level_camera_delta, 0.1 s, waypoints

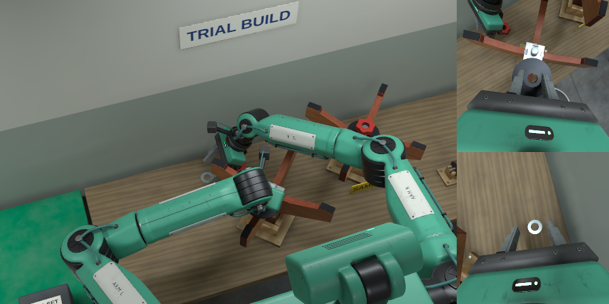R -24 1523 1037, -55 82 -15, -24 2 97, 60. L 108 1355 837, 18 89 42, 91 1 -41, 37. Base. Camera 2368, 1 81 58, 100 -2 0

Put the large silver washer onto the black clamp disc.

R496506500500500500492 L505500510500500500490 B500500500
